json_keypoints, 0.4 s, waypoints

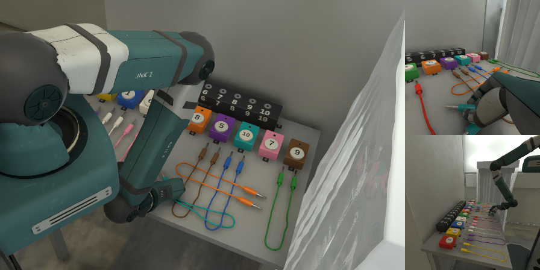R 360 96 734, 33 55 -77, 88 -47 5, 3, tips 15 34 123, 16 60 125, 7 44 66. Base. Camera -12 -411 1653, 46 48 -75, 79 -60 9
{"arm": {"points": [320.3, 30.0, 826.5, 350.1, 101.0, 733.8, 370.1, 90.5, 734.9], "thumb": [15.3, 34.2, 123.4], "index": [16.1, 59.8, 124.8], "middle": [6.6, 43.9, 66.3]}, "base": [0.0, 0.0, 0.000]}

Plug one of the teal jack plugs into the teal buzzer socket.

{"arm": {"points": [312.4, 24.8, 817.5, 349.6, 101.2, 732.0, 369.6, 89.2, 733.2], "thumb": [14.8, 33.2, 123.4], "index": [15.8, 59.3, 124.8], "middle": [6.7, 44.1, 67.8]}, "base": [0.2, 0.0, 0.000]}
